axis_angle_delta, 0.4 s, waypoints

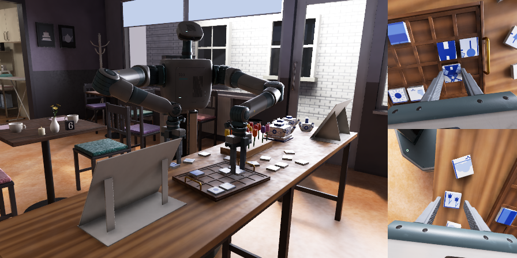R 414 -192 777, 0 0 -100, 87 48 0, 68. L 662 43 786, 0 1 -100, -35 94 1, 51. Base. Camera 1804 -591 1276, -91 33 -23, 34 94 1

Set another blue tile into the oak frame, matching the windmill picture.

right position: 0.0 -0.1 -2.0; rotation: -0.13 0.99 0.08 0.2; gripper: 4.2
left position: -0.3 -1.0 -1.6; rotation: 1.00 -0.02 -0.03 2.7; gripper: 4.2
base: 0.0 0.0 0.0
